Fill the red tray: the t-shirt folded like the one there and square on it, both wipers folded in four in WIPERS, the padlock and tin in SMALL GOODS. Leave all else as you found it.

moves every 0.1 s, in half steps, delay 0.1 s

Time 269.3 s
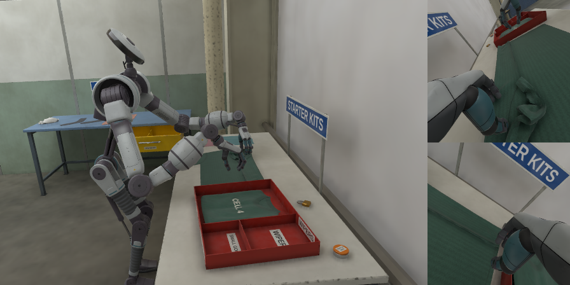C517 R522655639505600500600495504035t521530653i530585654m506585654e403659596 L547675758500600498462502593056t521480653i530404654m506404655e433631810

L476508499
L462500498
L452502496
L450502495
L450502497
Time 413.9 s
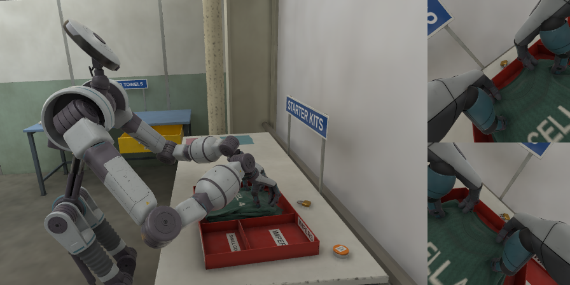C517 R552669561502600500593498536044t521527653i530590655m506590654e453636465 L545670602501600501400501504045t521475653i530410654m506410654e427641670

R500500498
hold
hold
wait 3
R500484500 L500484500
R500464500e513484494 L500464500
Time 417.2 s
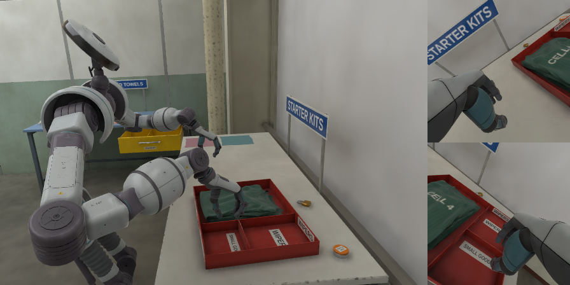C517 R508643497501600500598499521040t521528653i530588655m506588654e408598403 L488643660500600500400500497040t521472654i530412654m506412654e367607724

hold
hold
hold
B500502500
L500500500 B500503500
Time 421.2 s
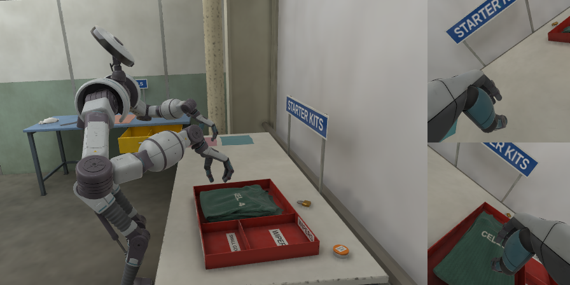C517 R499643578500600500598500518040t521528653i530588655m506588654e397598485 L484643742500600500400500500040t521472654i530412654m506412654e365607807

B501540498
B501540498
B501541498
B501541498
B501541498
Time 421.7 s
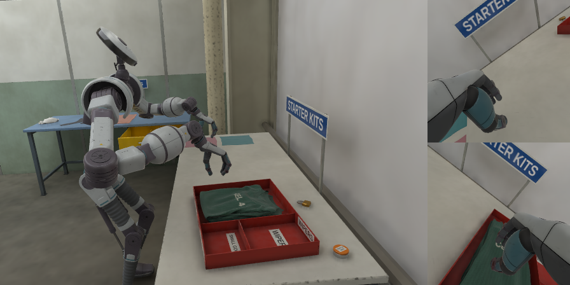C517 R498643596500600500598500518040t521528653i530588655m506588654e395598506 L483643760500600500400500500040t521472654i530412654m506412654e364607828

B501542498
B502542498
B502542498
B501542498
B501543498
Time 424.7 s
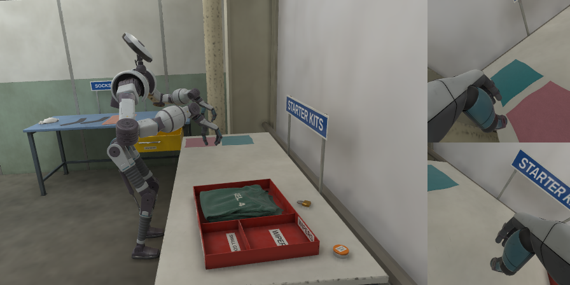C517 R490643721500600500599500513040t521528653i530588655m506588654e383598633 L482643885500600500400500505040t521472654i530412654m506412654e366607956

B501532499
B501531498
B501530498
B501529499
B500528499
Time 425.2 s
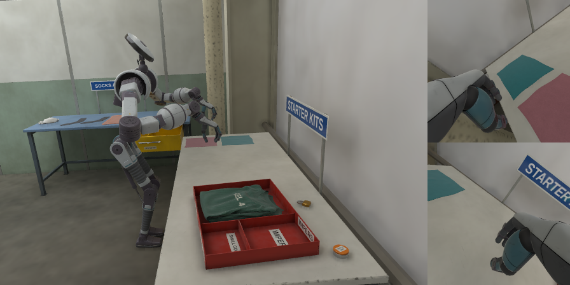C517 R489643737500600500599500513040t521528653i530588655m506588654e382598649 L482643901500600500400500505040t521472654i530412654m506412654e367607972

B500527499
B501525499
B501524499
B501524499
B501523499
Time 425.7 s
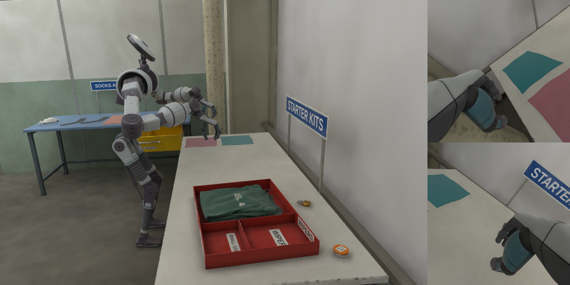C517 R488643750500600500599500513040t521528653i530588655m506588654e381598663 L482643914500600500400500506040t521472654i530412654m506412654e367607986

B501521499
B500520499
B500519499
B500518499
B501517499
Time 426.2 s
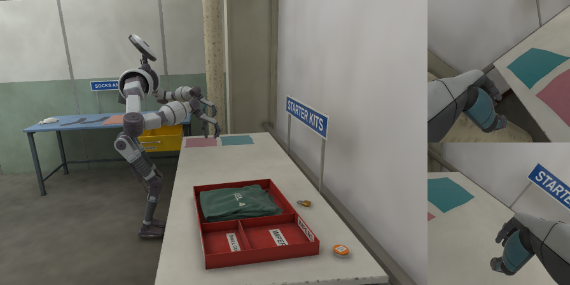C517 R488643760500600500599500512040t521528653i530588655m506588654e380598674 L482643925500600500400500506040t521472654i530412654m506412654e367607997

B501515499
B500514499
B500513500
B500512500
B500510500
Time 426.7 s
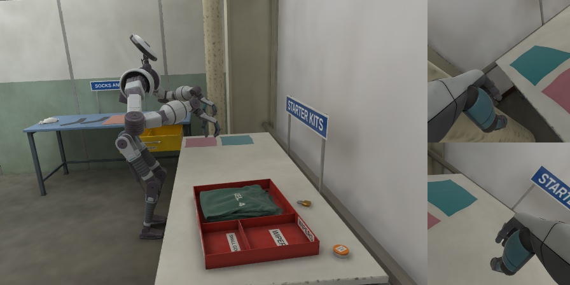C517 R488643767500600500599500512040t521528653i530588655m506588654e380598682 L482643931500600500400500506040t521472654i530412654m506412654e368607999

B500509499
B501507499
B501506500
B500505500
B500504500
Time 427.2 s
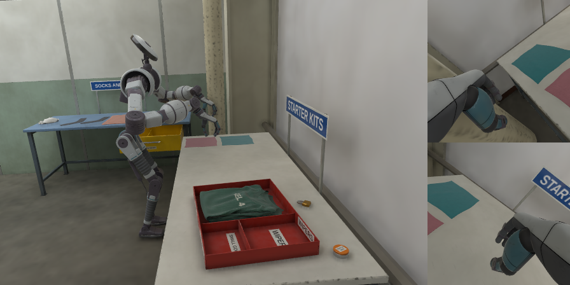C517 R488643771500600500599500512040t521528653i530588655m506588654e379598687 L483643936500600500400500506040t521472654i530412654m506412654e368607999

R498500500
hold
hold
hold
B491500500
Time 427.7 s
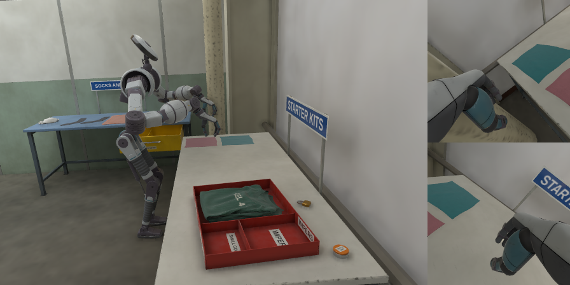C517 R488643772500600500599500512040t521528653i530588655m506588654e379598688 L483643937500600500400500506040t521472654i530412654m506412654e368607999

B477500500
B462500500
B455500500
B457500500
B470500500
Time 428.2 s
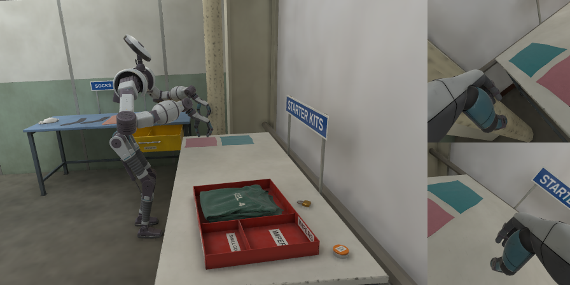C517 R471643772500600500599500512040t521528653i530588655m506588654e366598687 L466643936500600500400500506040t521472654i530412654m506412654e355607999

B487500500
hold
hold
hold
hold
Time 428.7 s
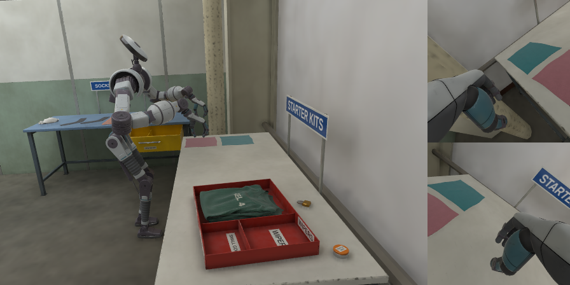C517 R468644771500600500599500512040t521528653i530588655m506588654e358598687 L463644936499600500400499506040t521472654i530412654m506412654e347607999

hold
hold
hold
hold
hold
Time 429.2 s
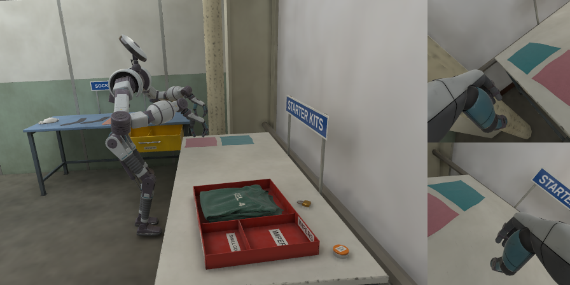C517 R467643771500600500599500512040t521528653i530588655m506588654e358598687 L462643936500600500400500506040t521472654i530412654m506412654e347607999

R500498502t500501500i500499500 L500498498t500499500i500499501m500499501
R510500514t500503500i500497500m500497500 L512498488t500497500i500503501m500503501
R525502533t500506499i500496499m500499500 L529502475t500495499i500502500m500501500
R542502553t500501500i500499500 L547504461t501487498i500508498m500504499
R556502568t500501500i500499500m500499500 L562504450t500499500i500502500m500501500
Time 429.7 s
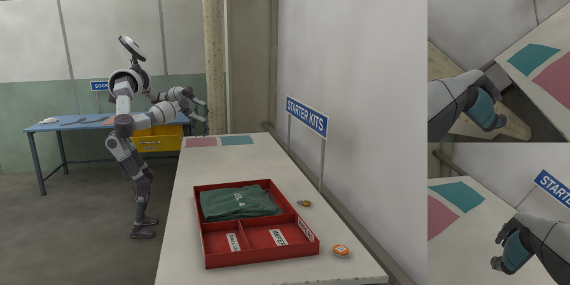C517 R470643776500600500599500512034t522531653i530585654m506587654e362603690 L465643932500600500400500506035t522469653i530414655m506413654e351611999

R560502574t501508498i500495499m500497499 L568502444m500501500
R560502574t500499500i500499500m500499500 L568502444500500498500i500498501
R560502572500498498500t500498500i500501500 L566502446
R560504570 L566504446
R562506570 L568506448
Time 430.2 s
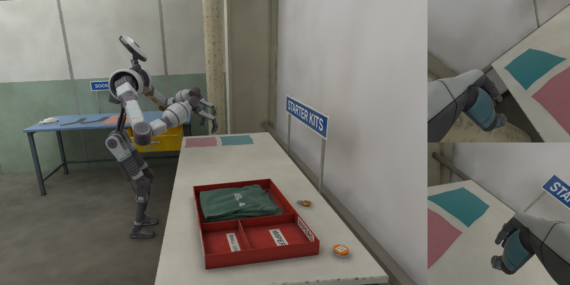C517 R486643795500600500599500513033t522532653i530584654m506585654e383622708 L483644918500600500400500506034t521469653i530415655m506414654e372625993

R564506568 L570506448
R566508566 L572508452
R566508564 L571510454
R568510562 L571512456
R570510560500498498500 L573512456
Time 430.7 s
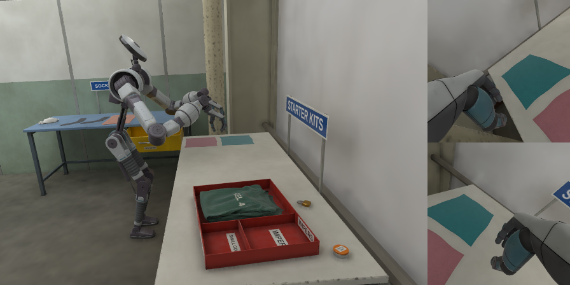C517 R501645811500600500599500513034t521531653i530585654m506586654e401629727 L500646906499600500400499506034t521469653i530415655m506414654e391631977

R572512558 L575514460500500496500
R574514554e552496560 L575516464
R574516550 L577518468
R576516548 L577518470e548492453
R581520545502498496500 L579522473e545490455
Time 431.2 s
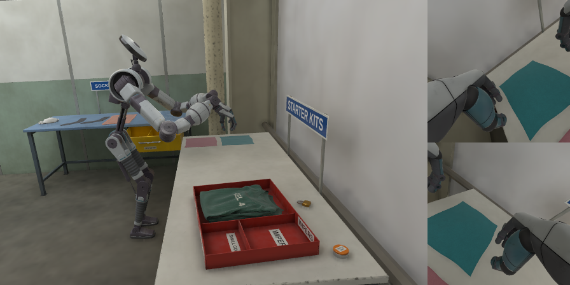C517 R523649828500600499599500514035t522531653i530585654m506586654e417629745 L522650895500600500400500506034t521469653i530415655m506414654e406631962

R583522537 L581522479
R583524531 L581526483
R585524527 L580526487
R585530519 L580530493500500496500
R586536513 L578534498
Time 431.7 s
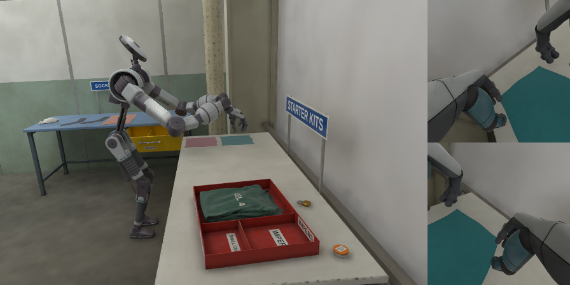C517 R545654837501600500599499514035t522531653i530585654m506586654e429626762 L543657889500600500400500507034t521469653i530415655m506414654e419628948

R580546507 L572546502
R570556502 L564554504
R552554498 L548550506
R536540495 L534536505
R518520497 L516520505
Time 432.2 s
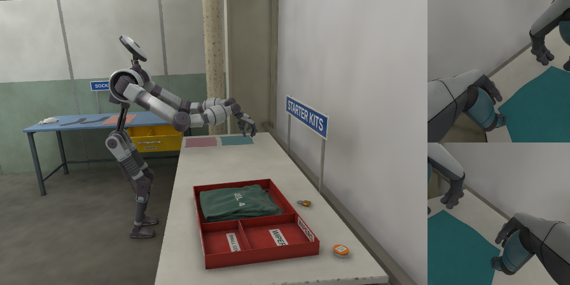C517 R562666839501600500599499514035t522531653i530585654m506586654e437620777 L559667889500600500400500507034t521469653i530415655m506414654e427624936

R506508496500500498500 L504508504
hold
hold
hold
R500502498
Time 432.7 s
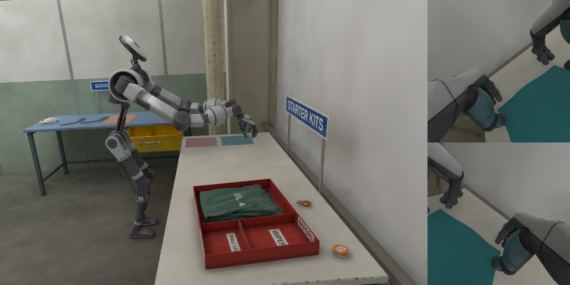C517 R565668838502600500599498515035t522531653i530585654m506586654e437620779 L561670890502600500400502507034t521469653i530415655m506414654e428623935

R500502498
R500502498e500496494
hold
hold
hold
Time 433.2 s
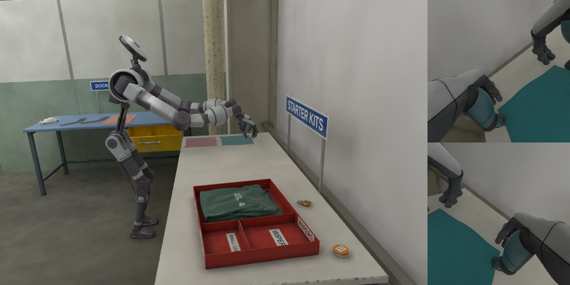C517 R565668838502600500599498515035t522531653i530585654m506586654e437619778 L561670890502600500400502507034t521469653i530415655m506414654e428623935

R500506500 L500506500
R500510500 L500510500
R500518500 L500516500
R500522498 L502520500
R500524498 L502524498
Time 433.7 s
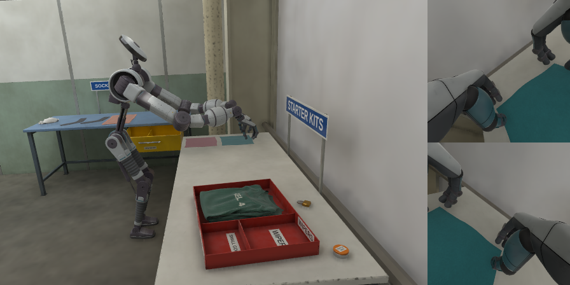C517 R565671838502600500599498515035t522531653i530585654m506586654e437620779 L561672890502600500400502507034t521469653i530415655m506414654e428624934

R500524500 L500524498
R502522500 L500524498
R500522500 L500524500
R500518500 L500518500e500500500
R500514500 L500512500e500498502
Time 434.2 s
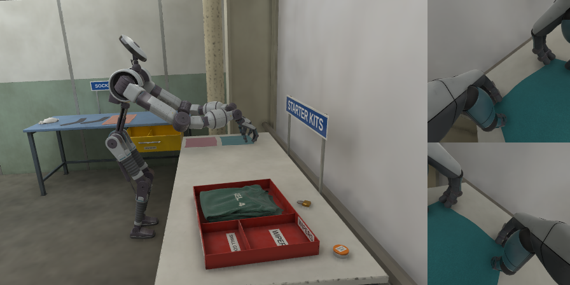C517 R565677838502600500599498515035t522531653i530585654m506586654e436621780 L561679889501600500400501507034t521469653i530415655m506414654e427625932

L502506502
L500504500
Rt500504500i500498500m500499500
Rt500507499i500496499m500498499
R500502500t501509498i500494499m500497499 Lt500501500
